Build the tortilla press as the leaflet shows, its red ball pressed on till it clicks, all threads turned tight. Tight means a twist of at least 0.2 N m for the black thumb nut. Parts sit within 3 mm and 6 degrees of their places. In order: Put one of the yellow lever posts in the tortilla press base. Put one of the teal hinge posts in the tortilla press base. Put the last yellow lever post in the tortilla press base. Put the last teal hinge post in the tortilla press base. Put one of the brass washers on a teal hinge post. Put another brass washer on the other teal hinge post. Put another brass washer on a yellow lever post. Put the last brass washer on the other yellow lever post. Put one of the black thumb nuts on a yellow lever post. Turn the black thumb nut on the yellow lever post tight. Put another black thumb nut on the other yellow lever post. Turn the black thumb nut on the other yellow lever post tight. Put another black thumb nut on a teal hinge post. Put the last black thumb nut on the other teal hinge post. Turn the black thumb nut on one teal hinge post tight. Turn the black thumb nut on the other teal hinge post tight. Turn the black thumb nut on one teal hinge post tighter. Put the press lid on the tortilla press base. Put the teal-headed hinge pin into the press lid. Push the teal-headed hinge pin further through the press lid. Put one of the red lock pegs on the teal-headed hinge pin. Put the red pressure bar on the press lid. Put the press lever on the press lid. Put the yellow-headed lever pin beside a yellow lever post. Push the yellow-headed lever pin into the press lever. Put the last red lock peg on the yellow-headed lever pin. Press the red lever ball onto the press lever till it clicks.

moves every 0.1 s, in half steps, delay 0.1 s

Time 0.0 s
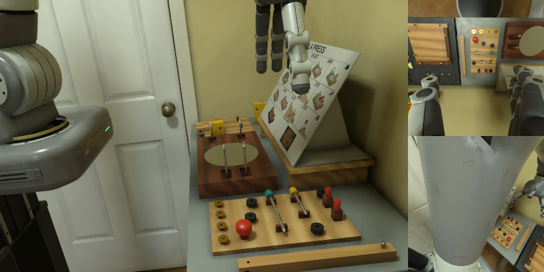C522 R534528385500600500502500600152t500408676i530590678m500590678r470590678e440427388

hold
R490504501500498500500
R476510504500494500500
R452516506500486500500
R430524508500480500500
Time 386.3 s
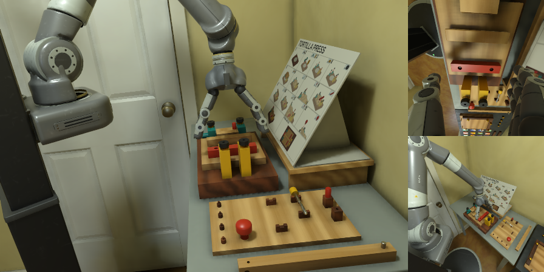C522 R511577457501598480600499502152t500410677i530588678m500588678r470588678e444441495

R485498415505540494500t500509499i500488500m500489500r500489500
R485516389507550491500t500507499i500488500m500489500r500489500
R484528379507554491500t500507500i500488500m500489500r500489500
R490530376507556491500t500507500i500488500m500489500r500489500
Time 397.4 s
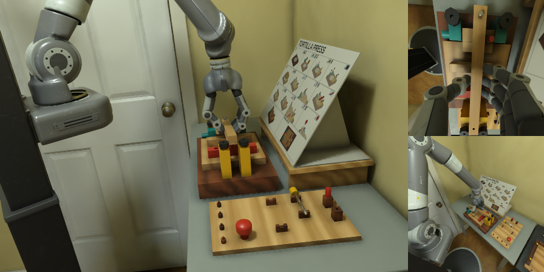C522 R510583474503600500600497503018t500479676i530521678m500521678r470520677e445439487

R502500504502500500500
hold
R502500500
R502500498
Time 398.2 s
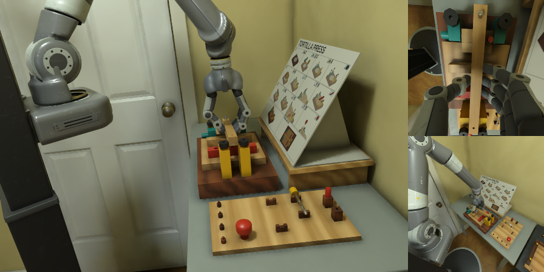C522 R510583474503600501600497503018t500479676i530521678m500521678r470520678e445439486

R498500500
R498502502
hold
R500504500
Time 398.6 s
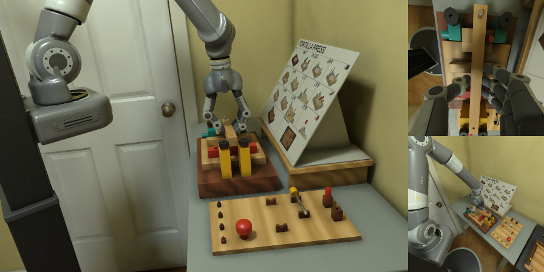C522 R510583474503600501600497503018t500479676i530521678m500521678r470520678e446439486

R500506500
hold
hold
hold
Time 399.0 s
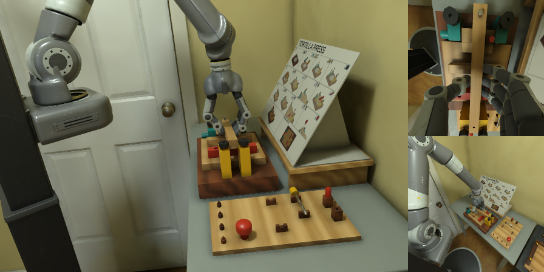C522 R510584474503600501600497503018t500479676i530521678m500521678r470521678e446439486

R500502500498500500500
R500506502
R500508502
R500510500
R500508498
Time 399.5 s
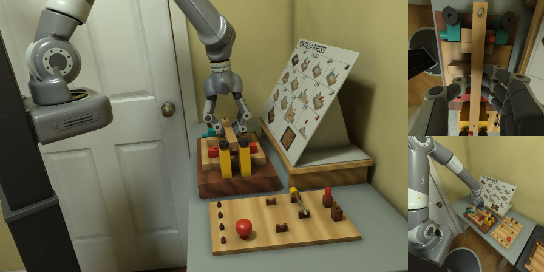C522 R510586474503600501600497503018t500479676i530520677m500521678r470521678e447440487

R498504500
hold
hold
R500502500t500513495i500492498m500493498r500492498
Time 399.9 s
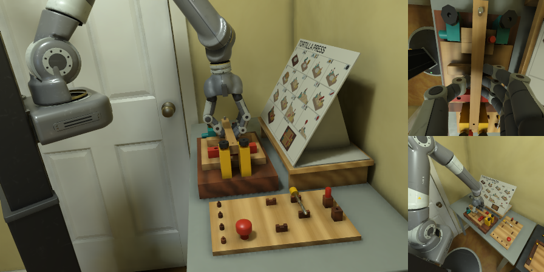C522 R510586474503600501600497503018t500479676i530520677m500521678r470521678e447440487

Rt500505498i500497499m500497499r500497499
R500500500t500499500i500501500m500501500r500501500
R500498500t500498500i500502500m500502500r500502500
R500486500t500497500i500503500m500503500r500503500
R500474500t500496500i500504500m500504500r500504500
R500468500t500491500i500508500m500507500r500507500
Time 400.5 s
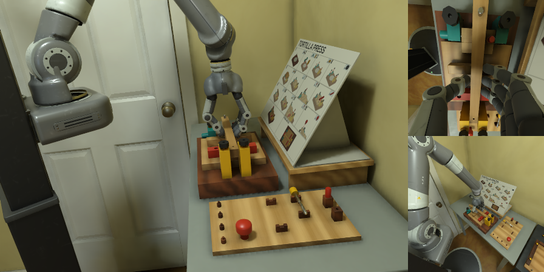C522 R510583474503600500600497503025t500475676i530524678m500524678r470524678e445439487

R500470500t500493500i500506500
R500482500
R500494500
hold
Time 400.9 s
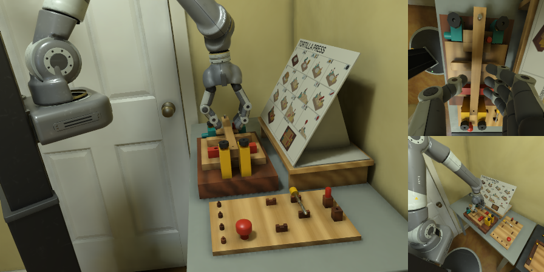C522 R510579474503600500600497503037t500469676i530529678m500529678r470529678e442437486

hold
Rt500497501i500505502m500503501r500505501
Rt500482505i500523505m500518505r500520503
Rt500460505i500557500m500539505r500557500
Rt500447500i500573488m500552500r500574489
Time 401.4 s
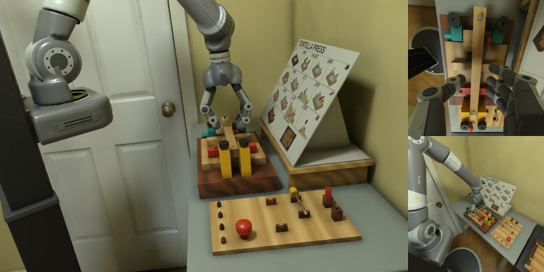C522 R510579474503600500600497503056t500460679i530542682m500539681r470541681e442437486

Rt500457496i500565480m500544495r500567481
Rt500474495i500543478r500543478
Rt500484495i500520487r500521485
Ri500511491r500510492
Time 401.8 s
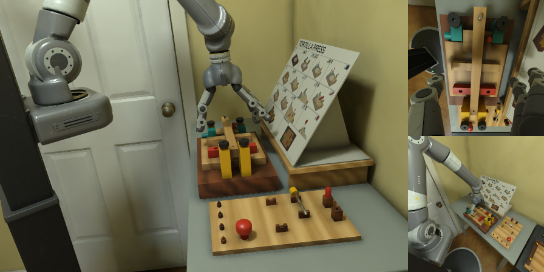C522 R510579474503600500600497503151t500414678i530617663m500588679r470617663e442437486

Rt500495498
R500490498t500507499m500492500
R502474498t500512500m500488500
R507466487t500511500m500489500
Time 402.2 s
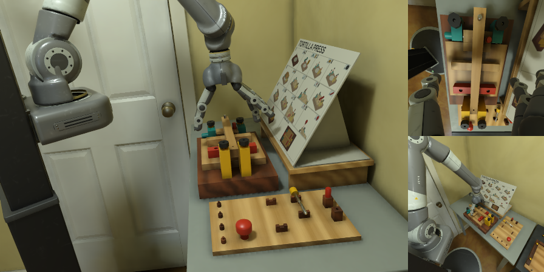C522 R510577474503600500600497503150t500412677i530624657m500585679r470624658e442437486

R513468469t500509499m500489499
R522478452500504502500t500508500m500489500
R525488442500510502500t500507500m500489500
R524490428502528502500t500507500m500488500
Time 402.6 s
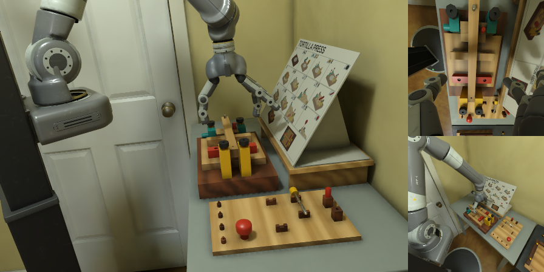C522 R514571465502600500600498499121t500425676i530624657m500569678r470625657e442435482

R525480412504550500500t500507500m500488500
R525476410506564501500t500507500m500488500
R524482422506570501500t500508499m500488500
R525488438504572504500t500508499m500488500
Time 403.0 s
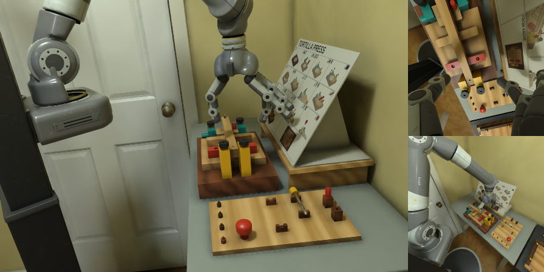C522 R519567446502600504589500455099t500432676i530624657m500555678r470625657e448438478

R524492450504572504500t500509500m500488500e535524511
R523496460504572504500t500509500m500488500
R523498468504572504500t500510500m500488500
R524500470504572506500t500510500m500488500
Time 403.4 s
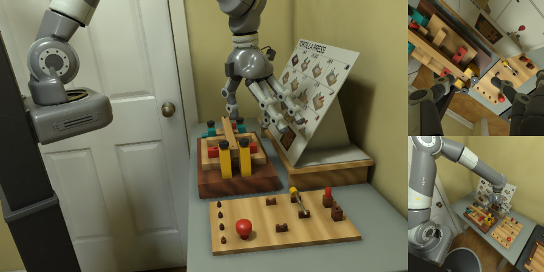C522 R525566437501600507551505414075t500442676i530624657m500541678r470625657e456444480

R524502472504572506500t500510500m500488500
R524504476504572506500t500511500m500495500
R524502478505570508500t500512500m500495500
R524502476505570508500t500512500m500496500
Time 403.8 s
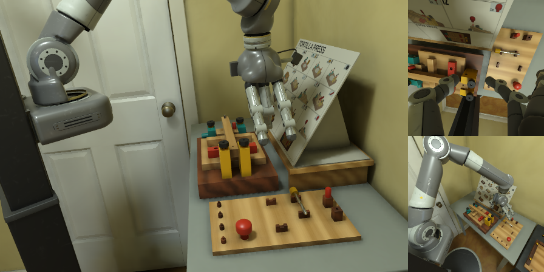C522 R530566431500599510498510401054t500454676i530624657m500531678r470625657e464451482

R524504474505572508500t500512500
R524506476505572508500t500512500
R524506476505570510500t500503499i500500501m500495499r500499500
R524510476505572510500t500507498i500496504m500487496r500495504e540550501
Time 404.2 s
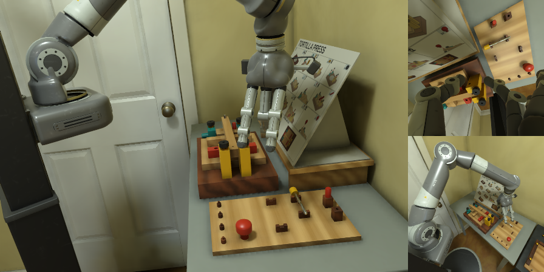C522 R535567426500599514445511417038t500466676i530625657m500527678r470624657e473460482

R524516476505572510500t500502500i500501500m500499500r500501500e540554501
R522522478505570512500t500508499i500497502m500492498r500499502
R522530476503570512500t500503501i500502498m500508502r500503498
R522542476503568512500i500502498m500506501
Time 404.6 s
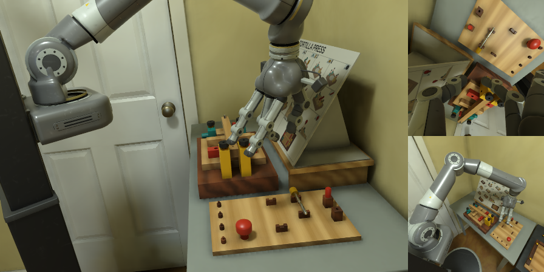C522 R541572420499599517409506460026t500471675i530620661m500520676r470623658e481473481

R520558478503562512500i500503497
R515564483503546508500i500505496
R509564489502528504500
R504560496500514502500
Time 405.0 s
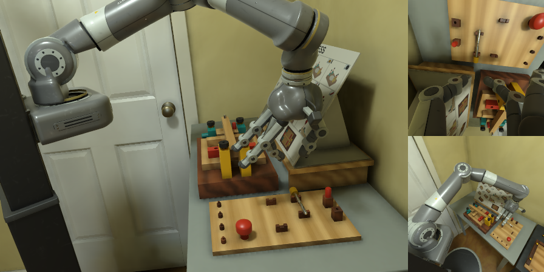C522 R544586417499598520400500495033t500470676i530622660m500527678r470625657e488486478

R502558500500506500500
R500552500
R498544498
R498530498
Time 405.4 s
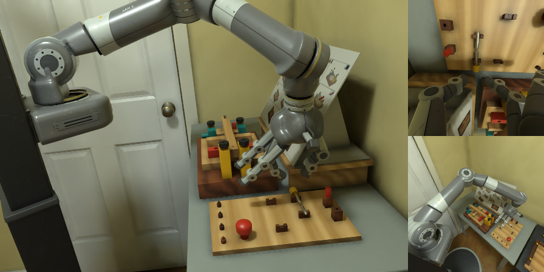C522 R544597416499598520400500498033t500470676i530623658m500527678r470625657e491493477

R500514502
hold
hold
hold
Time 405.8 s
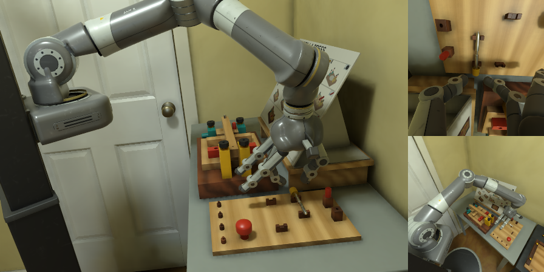C522 R544599416499598520400500498033t500470676i530623658m500527678r470625657e491494477

hold
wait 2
R500516500t500505500i500501499m500496501
R498532500e506528503
R498540502t500505500m500495500e506530503
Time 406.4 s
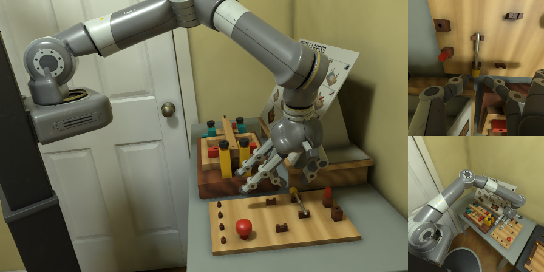C522 R544602416499598520400500498028t500473676i530623659m500525678r470625657e492497477

R500536502t500505500i500502498m500494500
R500520500t500505500m500494500
Rt500505500m500494500
Rt500505500m500494500
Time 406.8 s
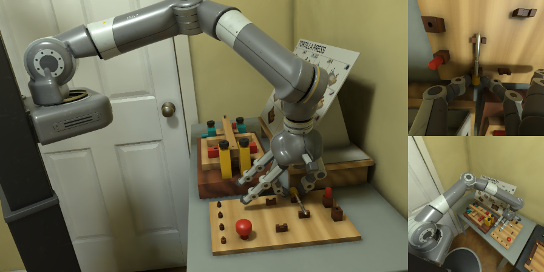C522 R544607417499598520400500498017t500478676i530622659m500519679r470625657e493500477

Rt500505500m500494500
Rt500502499m500496498
Rt500506497i500500499m500489495r500497502
R500502500t500510495i500496503m500483492r500493506
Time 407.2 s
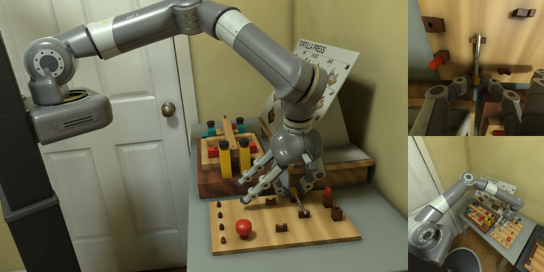C522 R544607417500598520400500498013t500480676i530621660m500516678r470624658e493500477

Rt500512495i500493506m500482492r500492506
Ri500493505r500492506
Rt500507498i500495504m500488495r500492506
Rt500504499i500496503m500492497r500492505
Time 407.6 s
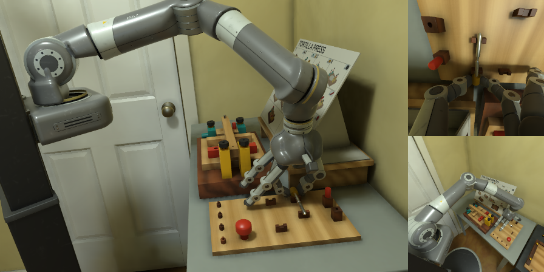C522 R544607417499598520400500498012t500481675i530612668m500516678r470615665e493500477

Ri500495503r500492505
Ri500498501r500492505
Rr500492505
Ri500497501r500492505
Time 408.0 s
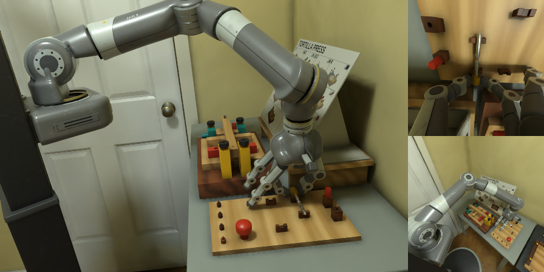C522 R544607417499598520400500498013t500480676i530608670m500516678r470605671e493500477

Ri500496502r500493504
Ri500495503
Ri500494503
hold
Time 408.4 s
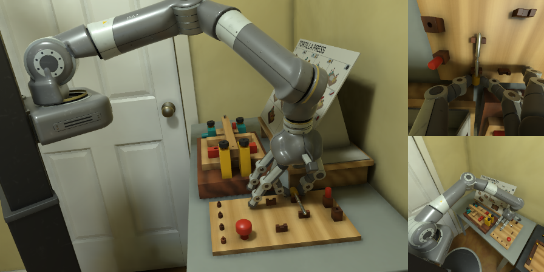C522 R544607417499598520400500498013t500480676i530604672m500516678r470599675e493500477

hold
Ri500497501
hold
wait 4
R500484500
